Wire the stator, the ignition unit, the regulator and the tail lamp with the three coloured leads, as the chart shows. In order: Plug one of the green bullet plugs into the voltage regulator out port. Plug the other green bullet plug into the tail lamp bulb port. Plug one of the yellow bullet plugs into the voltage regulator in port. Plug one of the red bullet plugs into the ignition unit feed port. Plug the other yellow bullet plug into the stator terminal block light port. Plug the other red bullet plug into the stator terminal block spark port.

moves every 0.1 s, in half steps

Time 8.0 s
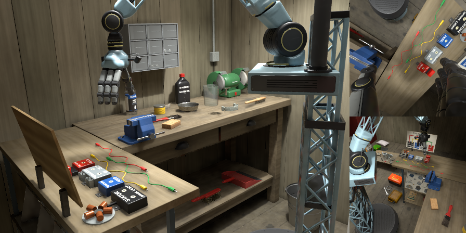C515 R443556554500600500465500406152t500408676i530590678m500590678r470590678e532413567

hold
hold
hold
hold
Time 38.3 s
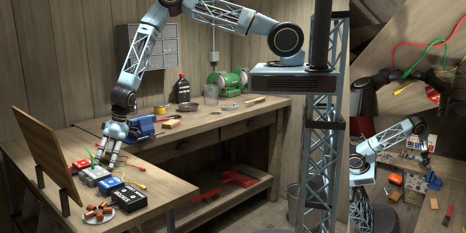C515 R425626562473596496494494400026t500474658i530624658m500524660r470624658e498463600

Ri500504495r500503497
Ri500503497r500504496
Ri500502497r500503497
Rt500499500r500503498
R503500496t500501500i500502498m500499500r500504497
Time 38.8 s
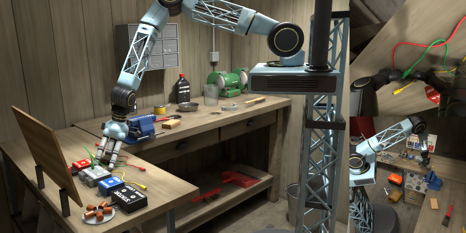C515 R425626561473596496494494400026t500474658i530624658m500524660r470623658e498463600

R503502496502496500500t500505500i500502498m500495500r500503498
R503504494i500501499r500503497
Ri500501499m500495500r500503497
Rt500503500m500495500r500503497
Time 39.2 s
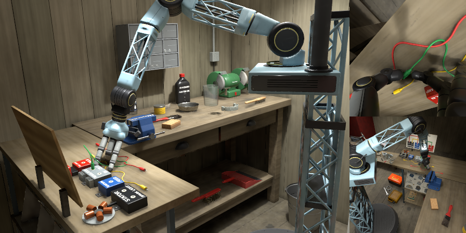C515 R426626561473596496494494400017t500478658i530623659m500519660r470621660e498463599

Rt500503500m500495500
Rt500503500m500495500
Rt500504500m500495500
Rt500500499m500499500
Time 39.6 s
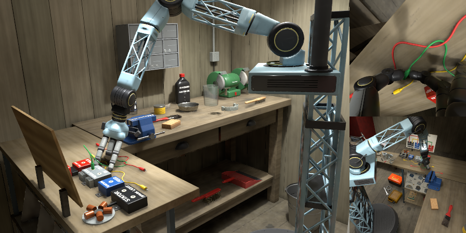C515 R426626561473596496494494400010t500480658i530623659m500514660r470621660e498463599

Rt500506496i500500499m500490494r500501500
Rt500514492i500497503m500479487r500495504
Rt500519489i500493506m500473481r500492506
Ri500491507r500492506
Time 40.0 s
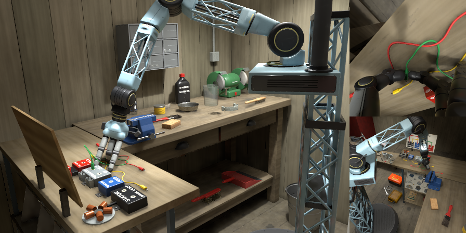C515 R426626561473596495495493400005t500482658i530621660m500510659r470617663e498463600

Rt500519489i500490508m500473481r500492506
Rt500519488m500472480r500492505
Rt500520488r500492505
Rt500520487i500490508m500471479r500492505
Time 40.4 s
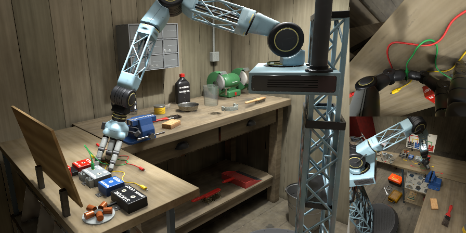C515 R426626560473596494495493400004t500483658i530619662m500511660r470610668e498463600

Ri500489508r500492505
hold
R501506506t500520487i500490507r500492505
R501502506
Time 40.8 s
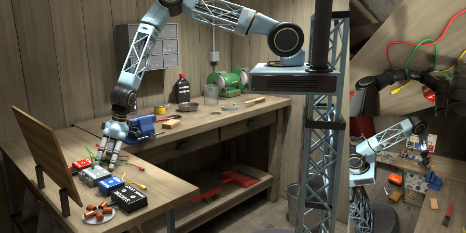C515 R426626560473596494496492400004t500483659i530618663m500511660r470607670e498463600

R500494508i500492506m500470478r500492504
R500480508
R499468506t500520486i500492506r500494503
R497468504t500521486i500494504r500493504
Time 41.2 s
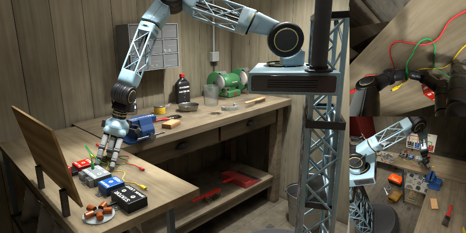C515 R426622560473596496497495400004t500483659i530610669m500511661r470602673e499460600

R495476503i500497502r500493503
R495480503500510500500
R496478501500518500500i500499501
R495476495500528500500
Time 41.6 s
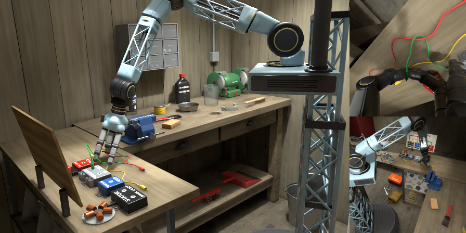C515 R426617561472596498491495401004t500484659i530608671m500511661r470595676e501456599

R495476493500538500500i500500499m500469477
R494478491500550498500
R492482490500558498500e497492453
R492488488498564498500
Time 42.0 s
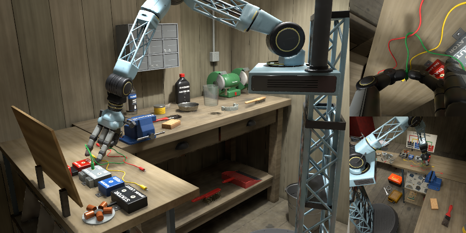C515 R424613559474596507456495410004t500484659i530602674m500511661r470595676e501452589

R492492490498568498500
R490490488499568496500
R488490488497568495500
R487490491497568495500
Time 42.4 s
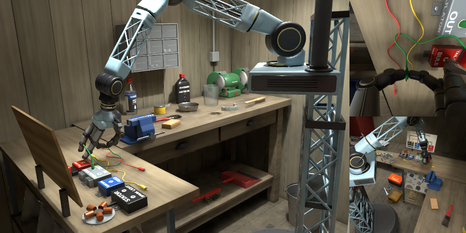C515 R422611557483597516417495444004t500484659i530602674m500511661r470595676e499454581

R487490491494566497500e490520486
R488490490493566497500e493520497
R490490490491566496500e492518499
R488488490488566498500e494514501
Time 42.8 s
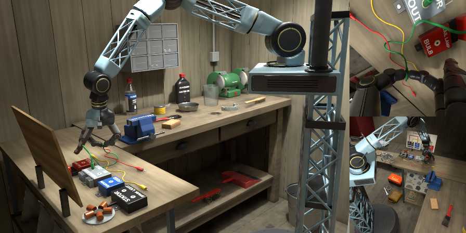C515 R420609555495599517400496493004t500484659i530602674m500511661r470595676e497458579

R488488490488566500500e497510507
R488490490485566501500e498506510
R487492491483566505500
R488492490480564506500
